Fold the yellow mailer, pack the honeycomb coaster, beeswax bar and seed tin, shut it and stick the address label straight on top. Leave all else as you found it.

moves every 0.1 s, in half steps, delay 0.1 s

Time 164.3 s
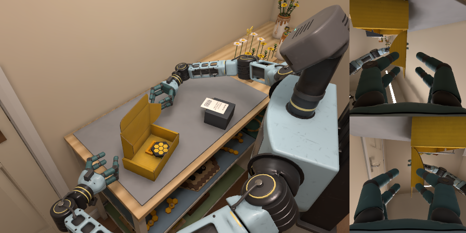C543 R480673460446517418584505446034t519475631i519525631m481525631r481475631e580643484 L442672381532517593405500533033t518525631i519475631m481475631r481525631e489644292

hold
R497500493500496500500 L511502516501508503500
R491502488500494500500 L521504534503514507500
R486504482500492500500 L527508547504520509500
R487504480502492501500 L530508550502520508500e483498553
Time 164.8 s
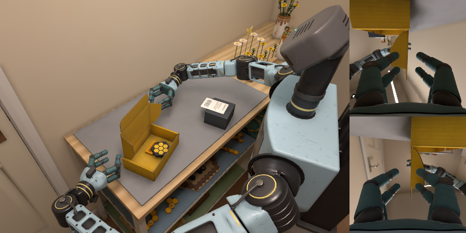C543 R479673459448517416585505448034t519475631i519525631m481525631r481475631e579643483 L444673384537517591407498538033t518525631i519475631m481475631r481525631e488645294

R494502468502490501500 L533504549501514506500e489500540
R503500453502488501500 L534500547e495502523
R505500451500490500500 L531498538
R502500454t500501500i500499500m500498499r500501500 L521498530
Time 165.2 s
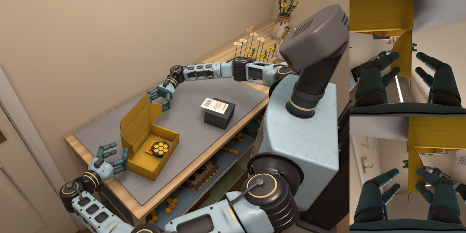C543 R477674453453517413588506454034t519475631i519525631m481524631r481475631e575644482 L450674393543518588411495545033t518525631i519475631m481475631r481525631e486645301

R497500463i500499500m500500499 L515498521
R493500470i500499500m500499500e494496499 L512500519t500499500i500501500m500501500r500499500
R493498474t500505499i500492498m500491498r500508498 L510500514
R494498480t500512496i500482494m500481494r500518494 L510500511m500501500
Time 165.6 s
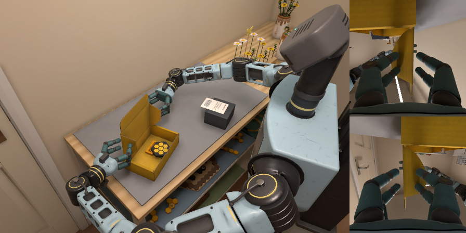C543 R477674447455517412589505455032t519476631i519524631m481523631r481476631e575644481 L452674398543518588411495545032t518524631i519475631m481476631r481525631e487646302

R497498486t500518494i500473489m500473489r500527489 L506498506i500501500m500501500r500499500
Rt500497501i500505502m500506502r500496502
R500498496m500517506r500487505
Rr500486505 L503498499
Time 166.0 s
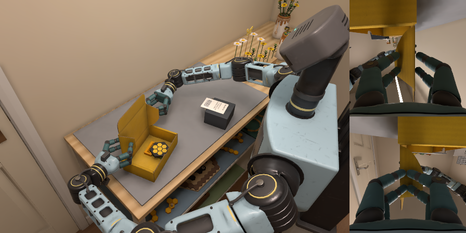C543 R476674445455517412589505455009t519485629i519510627m481509627r481489628e574644481 L453674399543518588411495545031t518524631i519476631m481476631r481524631e487646302

Rm500514504
Rt500499501m500509502
Rm500507501
Rm500506501
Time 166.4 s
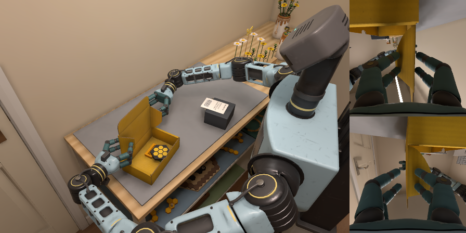C543 R476674445455517412589505455027t519478631i519522631m481523631r481478631e574644481 L453674399543518588411495545031t518524631i519476631m481477631r481524631e487646302

Rt500503500i500497500m500498501r500503500 L503498499500502500500m500501500
R500498500499502497500t500506498i500490497m500490497r500510497 L503498502499504497500
R496498502499502494500t500514495i500479492m500477492r500521492 L501498506498506496500t500499500i500501500
Rt500521491i500469484m500466484r500531484 L502498508498506496500r500499500
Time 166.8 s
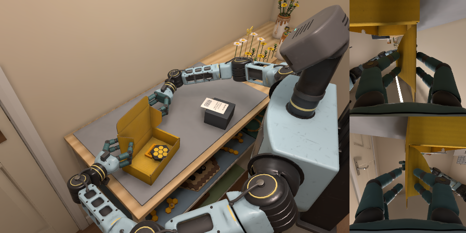C543 R476674445455517413589504455018t519482630i519516630m481519630r481484630e574644481 L453674399545517588411496546031t518524631i519476631m481477631r481524631e486646303

R496500500t500518492 L505498510499506497500r500500501
Rt500506498i500491497m500489496r500510496 L508498514498506499500t500496499i500506499m500506499r500494499
R500498500t500491505i500514507m500511506r500488506 L510498518500508500500t500494498i500508498m500509498r500491498
Ri500514506m500512505r500487505 L509498520t500494498i500508498m500509498
